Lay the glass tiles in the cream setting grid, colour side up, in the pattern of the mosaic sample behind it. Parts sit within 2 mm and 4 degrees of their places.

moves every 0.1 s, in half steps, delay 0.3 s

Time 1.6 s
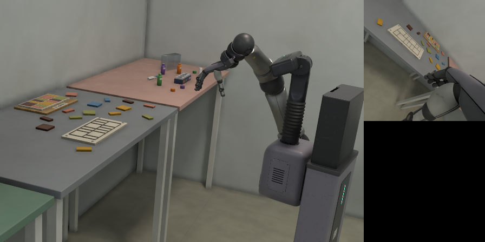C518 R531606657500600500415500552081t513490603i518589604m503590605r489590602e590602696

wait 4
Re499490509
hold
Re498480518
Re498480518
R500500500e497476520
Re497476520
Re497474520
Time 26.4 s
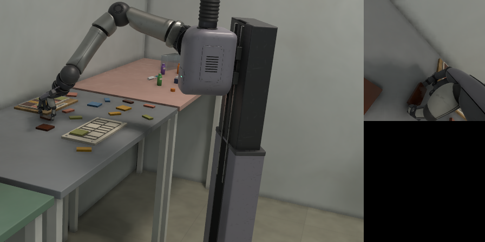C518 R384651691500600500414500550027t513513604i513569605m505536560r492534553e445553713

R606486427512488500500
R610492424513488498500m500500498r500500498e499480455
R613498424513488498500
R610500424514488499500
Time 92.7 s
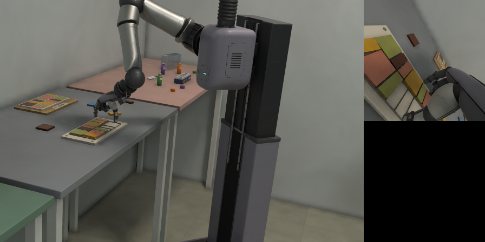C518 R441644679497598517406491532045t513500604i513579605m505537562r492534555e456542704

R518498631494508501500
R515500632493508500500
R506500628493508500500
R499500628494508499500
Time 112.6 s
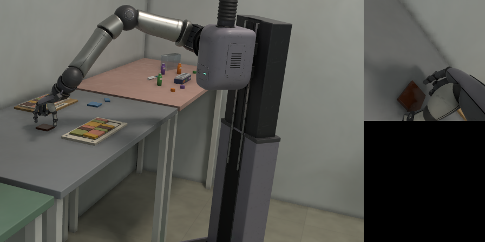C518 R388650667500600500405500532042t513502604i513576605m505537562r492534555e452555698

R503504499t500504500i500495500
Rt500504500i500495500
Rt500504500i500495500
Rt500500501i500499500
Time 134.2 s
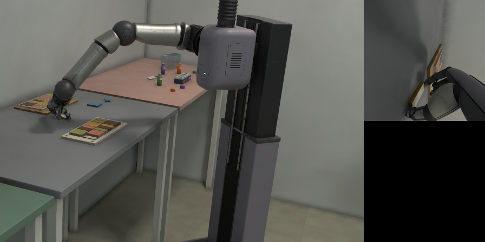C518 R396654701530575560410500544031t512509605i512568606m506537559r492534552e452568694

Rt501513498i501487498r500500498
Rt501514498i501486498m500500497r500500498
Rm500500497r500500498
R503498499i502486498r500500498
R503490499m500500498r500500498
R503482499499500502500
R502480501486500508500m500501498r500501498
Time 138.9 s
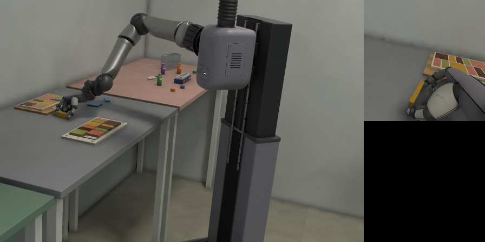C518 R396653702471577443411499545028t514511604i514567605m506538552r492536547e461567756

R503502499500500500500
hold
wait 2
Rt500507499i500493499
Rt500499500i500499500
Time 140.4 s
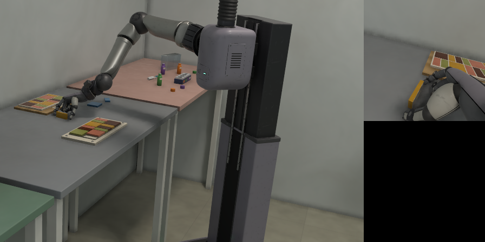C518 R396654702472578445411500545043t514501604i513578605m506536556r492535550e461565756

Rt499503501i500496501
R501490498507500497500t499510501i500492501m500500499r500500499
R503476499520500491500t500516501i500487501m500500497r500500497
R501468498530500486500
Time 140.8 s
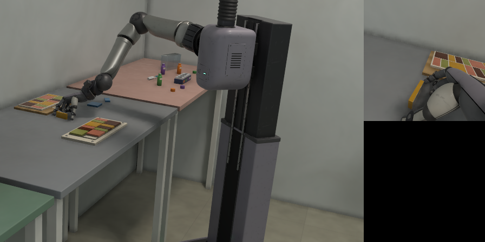C518 R396654702472578444411500545050t513496605i513579605m506537561r492534555e461565756

R499470497539500482500t500509500i500493500m500500497r500500498e476422431
R498478496543500480500t500491499i500511499m500500504r500500503
R499484494544500478500t500488498i500513498
R497486493544500478500
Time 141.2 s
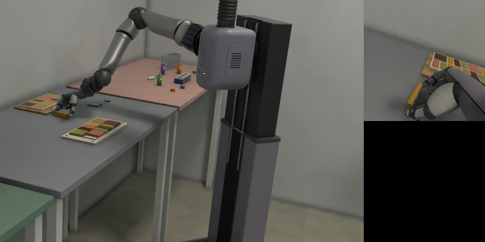C518 R397651702476585453411500545030t513510606i513568607m506537559r492534552e460560753

R497486493544500478500t500496499i500503499
R498488492543500480500
R496488491545500481500
R498492492537500483500t500501500
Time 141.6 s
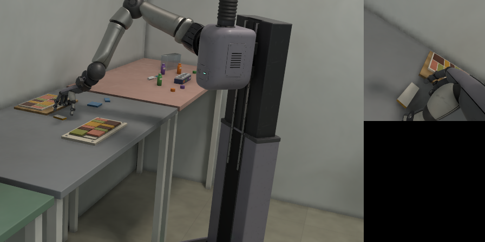C518 R396649703487596474410500544046t513499604i513580605m506537563r492534555e455548737

R500494493
R502496497510502495500
hold
hold
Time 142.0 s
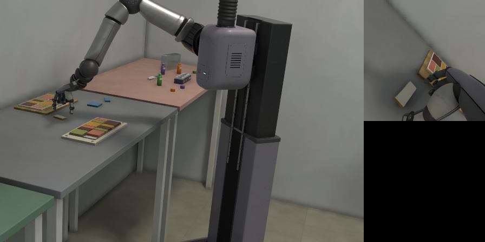C518 R396648702498600497410500544046t513500604i513579605m506537563r492534555e454542717

hold
R500500496513502494500t500502501i500497501
R496502491524502487500t500507501i500492501m500500499r500500499
R494504487535502482500t500503500i500497500r500499500
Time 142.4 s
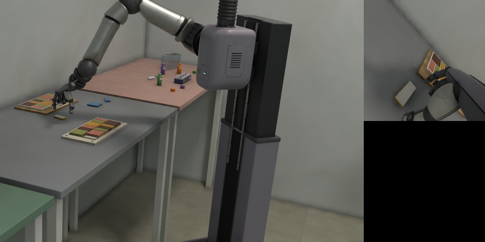C518 R396648702499600499411500545046t513500604i513579605m506537563r492534555e454542714

R493506484539504479500t500504500i500496500r500500499
R495508485539504479500t500499500i500502500r500500501
R497508486539504479500
R497508486539504479500t500498500
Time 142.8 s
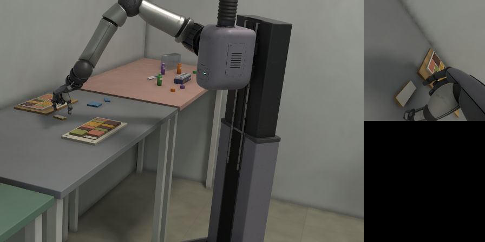C518 R395648702506599512411500546039t513504605i513574605m506537562r492534555e454544709

R496508483540504477500
R495508485540504477500
R495508485540504477500
R496508488539504479500
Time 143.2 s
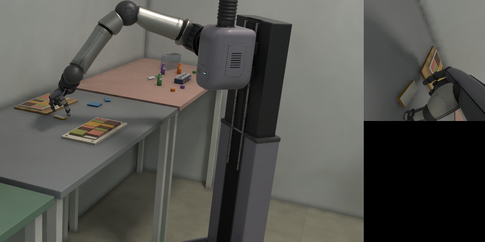C518 R394649700518593533412500548040t513503605i513575606m506537562r492534556e452551702

R497508489538504481500
R499512490527502486500
R501516494
R502514497
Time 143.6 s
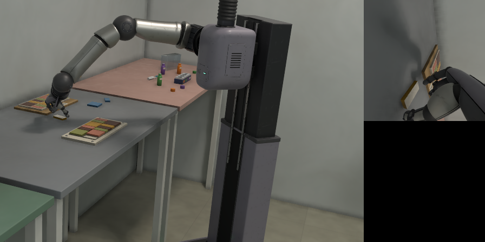C518 R394651699530581551413500550041t513503605i513576606m506537562r492534556e452564695

R503510499
hold
R503502499
hold
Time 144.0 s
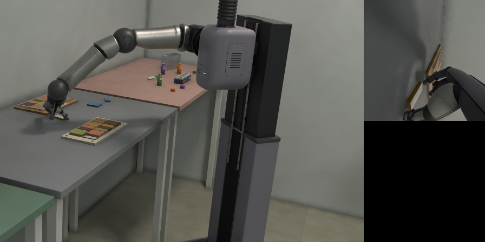C518 R393653698534574558414500551041t513503605i513576606m506537562r492534556e453575691

hold
hold
Rt500504500i500496500
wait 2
Rt500503500i500496500
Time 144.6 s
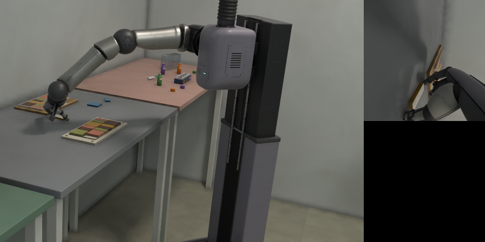C518 R394654698534574558414500550041t513503605i513575606m506537562r492534556e453575691

Rt500503500i500496500
Ri500496500
Rt500503500i500496500
Rt500503500i500495500
Rt500504500i500495500
Rt501503500i501497500r500500499
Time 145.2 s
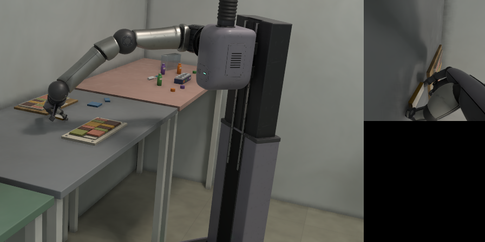C518 R394654698534574558414500550032t512508605i513569606m506537562r492534556e453575691

Rt501508499i501493499m500500498r500500497
Rt501509499i501492499m500500497
Rt501510499i501491499
Ri501490499m500500497r500500498
Rr500500498
Rm500500497r500500498
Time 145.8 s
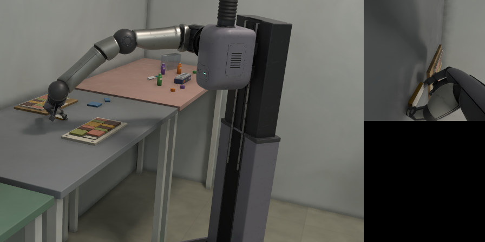C518 R394654698534574558414500550029t512510604i513566605m506537560r492534553e453575691

R501494498
R503486499m500500497r500500498
R502480501492500505500
R502480504481500512500
R502484504468500518500t500509499m500501498r500501498
R506488506460500523500
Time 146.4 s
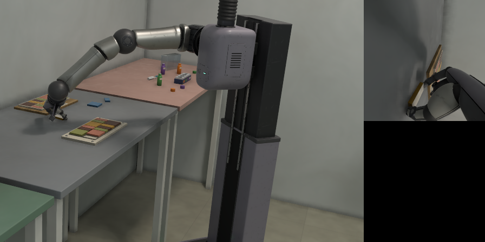C518 R393653698534574558414500550029t513510604i513566606m506537555r492534550e453575691

R507490504458500523500
R507490504457500525500
R507492504457502525500r500501499e506432536
R507492507457502525500e508438533
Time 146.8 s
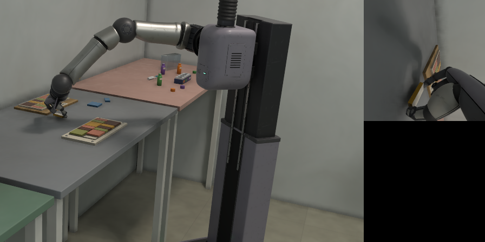C518 R393651698528584548414500550029t512510604i513566606m506538553r492535548e452564695

R507494507457500525500e509446531
R507494507458500523500
R507496507458500523500
R506496506458500523500
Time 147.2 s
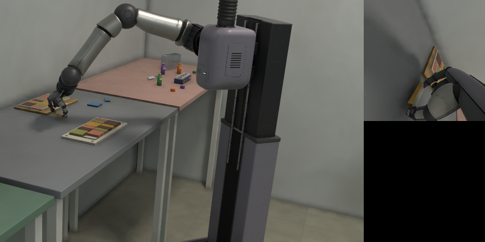C518 R393651699515595526414500551029t512510604i513566606m506538553r492536547e452553702

R509498505458500526500
R509500505458502523500
R510502506458502523500
R507502507458500523500
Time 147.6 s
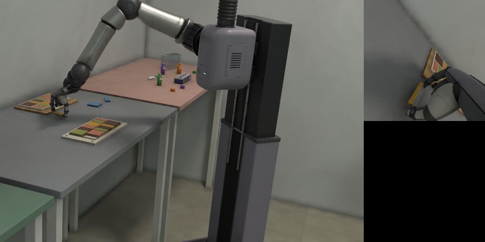C518 R394650699502600503414500550029t512510604i513566606m506538553r492536547e453546706

R507500504457500525500
R505500503455500527500
R503502502455500527500
R503504502455500527500
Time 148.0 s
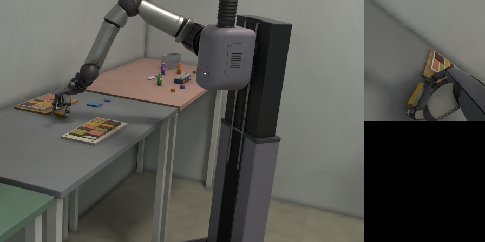C518 R394651700489597480414500551029t512510604i513566606m506538553r492536547e453545717

R505504503455500527500
R504504505457500528500
R504504505458500526500
R504506505458498526500
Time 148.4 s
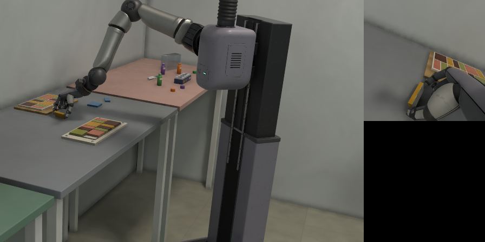C518 R394651699476587458414501551029t512510604i513566606m506538553r492536547e454553738

R504504505466500521500
R502502504477500514500
R502498501
hold
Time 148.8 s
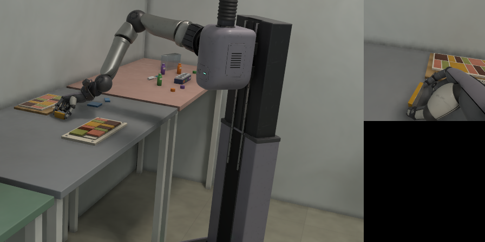C518 R394652699464571439414500551029t512510604i513566606m506538553r492536547e459565752

hold
hold
R503502499
R503506499
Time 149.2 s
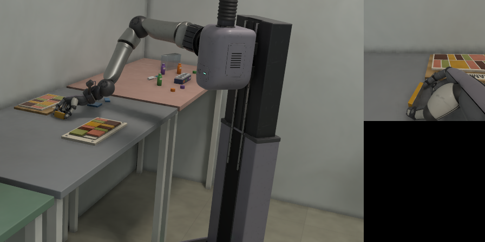C518 R395652700460562433414500551029t512510604i513566606m506538553r492536547e461569756

R501506498
R501506498
R503504499
R503502502
R503502502504498498500
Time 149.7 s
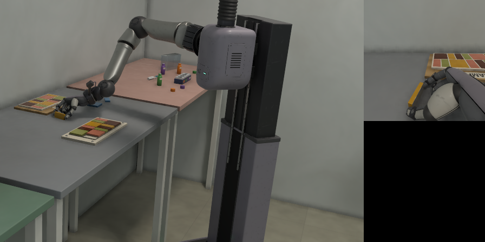C518 R395653700460562432414500551029t512510604i513566606m506538553r492536547e460570756

R505502503508498495500
R505500503514500492500
R505500503522500488500
R503500502529500483500
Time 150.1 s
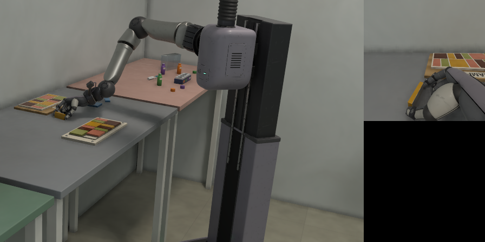C518 R395653700460562433414500551029t513510604i513566606m506538553r492536547e461570756

R502500501533500480500
R502500501526500485500
hold
hold
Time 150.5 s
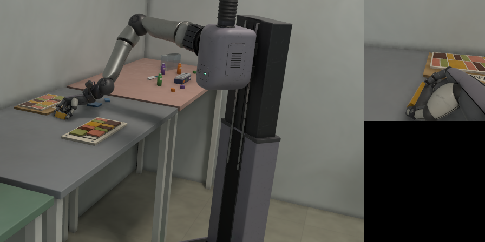C518 R395653701464570439414500551029t513510604i513566606m506538553r492536547e459566754

hold
hold
hold
R503500499t500505500i500495500
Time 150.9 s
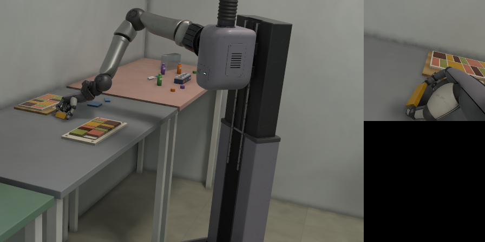C518 R395653701469579447414500551029t513510604i513566606m506538553r492536547e457561749

Rt501500500i500499500
R502498501t500498500i500501500
Rt500497500i500503500
Rt500497500i500504500
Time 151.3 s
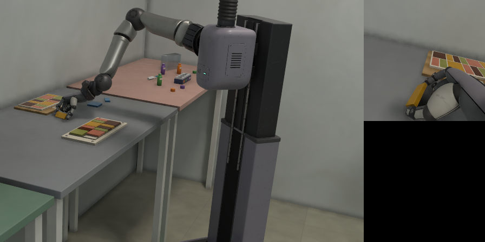C518 R396653701469579447414500551030t514510604i513566606m506538553r492536547e457561749

R501498498t500493500i500509500m500499502r500499502
Rt499493500i499512499m500499506r500499504
Ri499508500m500498506r500498505
Ri499503500m500499506r500499505
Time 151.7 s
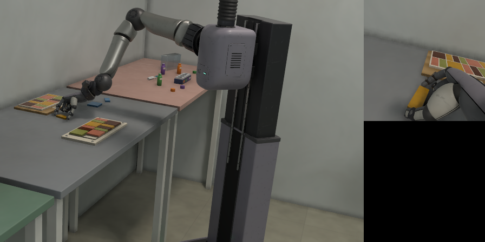C518 R396653702469579447414500551035t514506604i514570606m506538553r492536547e457561749

Rm500500504r500499504
R503492499505500496500r500500503
R503484499514500492500m500501502
R503478499524500487500
